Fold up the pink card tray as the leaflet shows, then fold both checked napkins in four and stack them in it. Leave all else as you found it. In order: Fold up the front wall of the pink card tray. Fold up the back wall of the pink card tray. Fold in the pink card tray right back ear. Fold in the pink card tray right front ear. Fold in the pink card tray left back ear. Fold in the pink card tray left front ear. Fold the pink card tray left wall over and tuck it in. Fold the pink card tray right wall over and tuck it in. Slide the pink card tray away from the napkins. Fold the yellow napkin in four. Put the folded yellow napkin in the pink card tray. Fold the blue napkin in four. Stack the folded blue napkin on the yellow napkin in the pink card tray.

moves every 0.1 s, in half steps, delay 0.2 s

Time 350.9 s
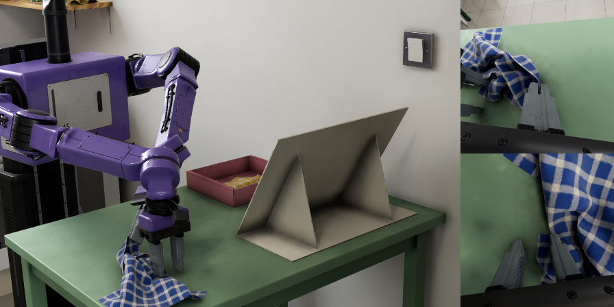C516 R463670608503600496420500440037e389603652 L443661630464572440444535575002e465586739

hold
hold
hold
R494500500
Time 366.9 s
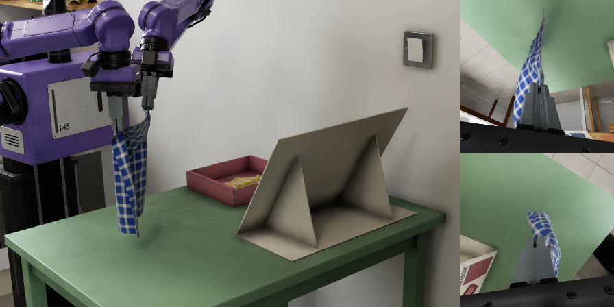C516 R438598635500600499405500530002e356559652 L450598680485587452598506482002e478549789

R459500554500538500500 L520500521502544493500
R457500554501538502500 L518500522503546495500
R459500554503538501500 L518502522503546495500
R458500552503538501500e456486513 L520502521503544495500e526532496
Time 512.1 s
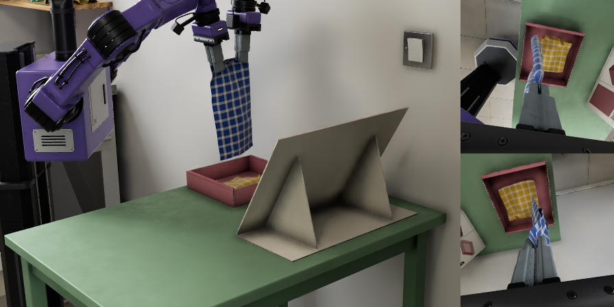C516 R491590747516598512441500580005e434554674 L506586759493600495560500420003e446550813

R493530511497506505500 L496534508497508505500
R493532511497508505500 L497536509497508505500
R493532511497508505500 L496538508497508505500
R491532511496508506500 L496538508496508506500
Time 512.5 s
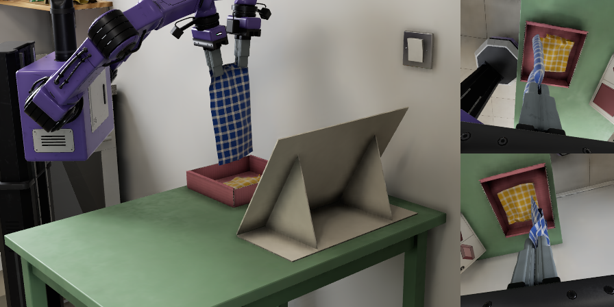C516 R490594749514598510443500582005e434554676 L506591760490599494557500418003e447550816

R491532511496508506500 L496538508497506505500
R493530511497506505500e511506509 L496534508497506503500
R494522508499504503500e510508505 L498526507497506503500
R496514506499504503500 L499516503
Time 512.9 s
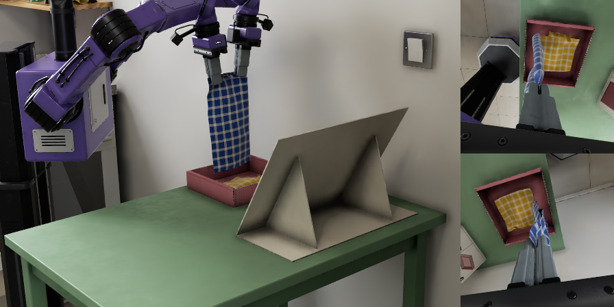C516 R488600751511599507448500585005e436554678 L505598761486599492553501415003e449551820

R497506503 L498508501
hold
L501500502
hold
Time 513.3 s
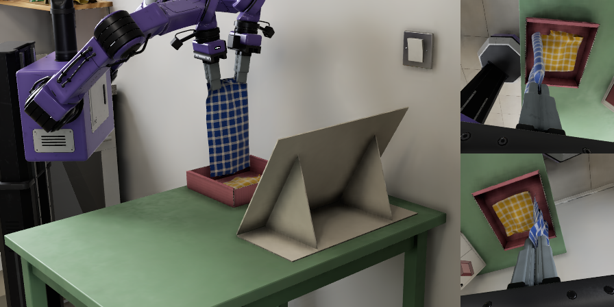C516 R488603752510599506449500586005e436555678 L505601762485598491551500414003e449551821

hold
hold
hold
hold
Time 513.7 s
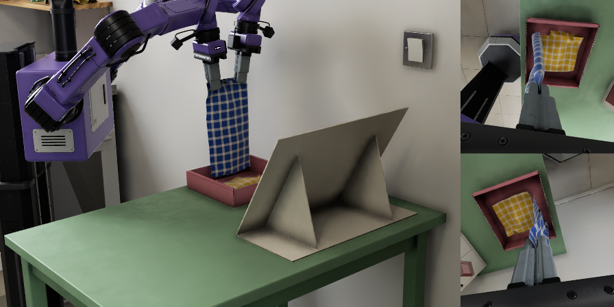C516 R488603752510599506449500586005e436555678 L505601762485598491551500414003e449552821

hold
R499502498 L501502497
R503506495 L503506495
R505512490 L505512490
R508518485 L508518487
R508522480500498500500 L509524484
R510524480 L511526482500498500500
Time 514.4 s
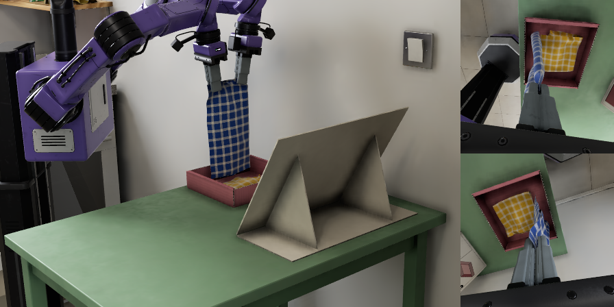C516 R488604750510599506449500586005e437556677 L506602761485598491551500414003e450553820

R512524479500496500500 L511526484
R513524481 L511524484499496498500
R511526484500496500500 L512526485499496498500
R509526484 L512526485
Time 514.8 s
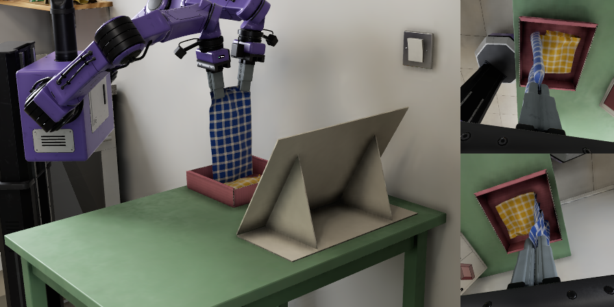C516 R491609747510599506448500585005e437558675 L507607757485598491552500415003e452555817

R511526484499496498500 L512528485499496498500
R511526484e508520487 L512528485499496498500
R513526483497498497500 L512528485499496498500
R513526481497498497500 L512526485497496497500
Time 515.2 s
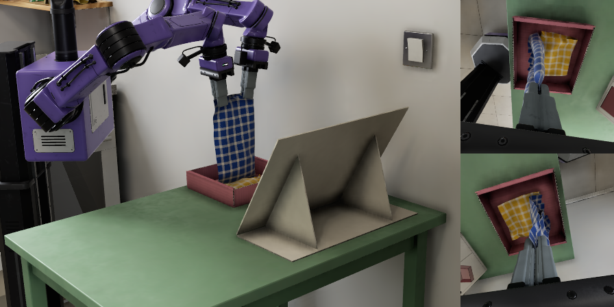C516 R493614744510599506446500584005e438561672 L510612754486598490554499416003e453558815

R513526481495496497500 L512526485
R511526482 L512526485497498497500
R511524484497496497500 L512526485497498497500
R511524484497498497500 L512524485497496497500
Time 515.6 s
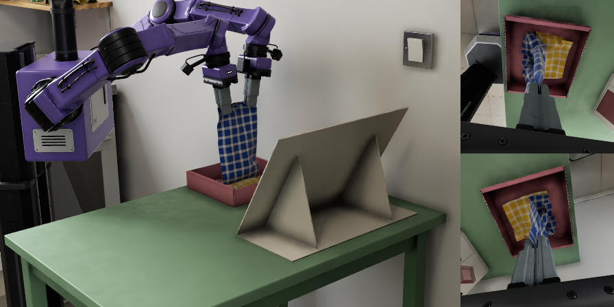C516 R495618741511599504444503583005e439563671 L512616752487598488556498417003e455560813

R508518487 L509518489497498497500
R506510492497500499500 L506512494
hold
hold
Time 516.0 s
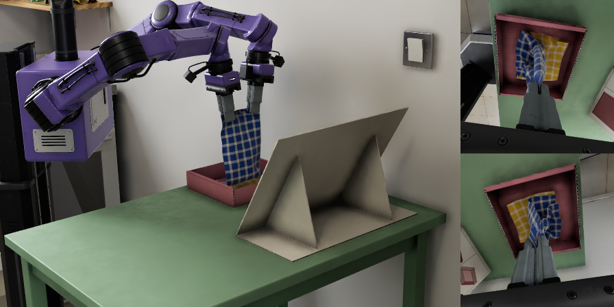C516 R497622738513599503444505583005e440565670 L513620750488598486557495418003e456562812

hold
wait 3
R499502498 L501502497
R502504493 L503504495499498498500
R506510487497498499500 L507512489497498499500
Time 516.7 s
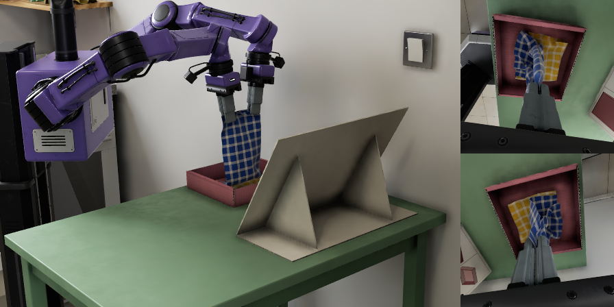C516 R497622738513599502444505582005e440565670 L513620750489598486557495418003e456562812

R510516480497498497500 L511516484497498497500
R513520477494498496500e503516489 L514522479495498497500
R513522477 L516522478494498496500
R515522476495498497500 L517524475494498496500
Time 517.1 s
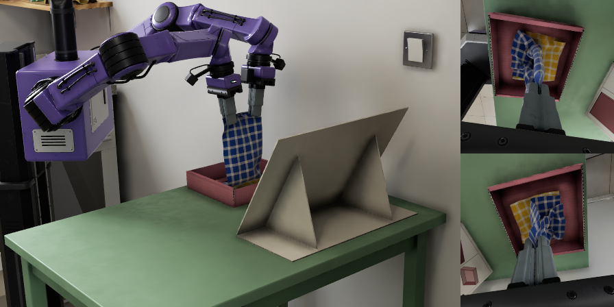C516 R498624736514599501443507582005e440566668 L515622748489598485557493418003e457564810

R515522474494498496500 L516524478496498495500
R515524474494498496500 L516524478496498495500
R513524477494498496500 L516524478496498495500
R513524477 L516524478496498495500
